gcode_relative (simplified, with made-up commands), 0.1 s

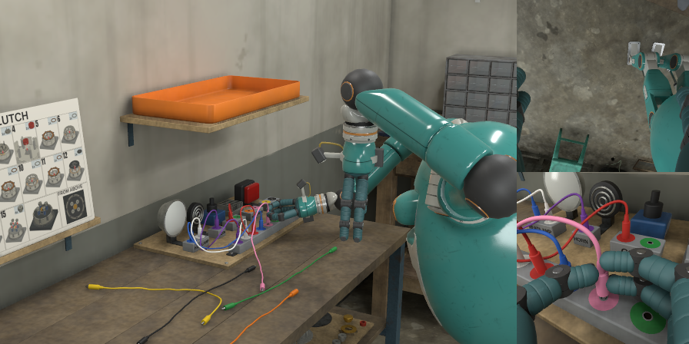R 586 -350 71, 95 25 -19, 25 -97 0, 3, tips 0 -12 130, 12 6 130, -12 10 132. L 232 371 325, 0 0 -100, 0 -100 0, 126, tips 0 75 145, 12 -74 147, -12 -74 147. Base. Camera 77 1616 752, 25 -93 -26, -97 -26 0

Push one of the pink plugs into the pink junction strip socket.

T1 G91 G1 X-0.3 Y-0.2 Z-2.9 A0.0 B0.0 C0.0 S0.0
T1 M100 (thumb) 0.0 1.4 -1.4
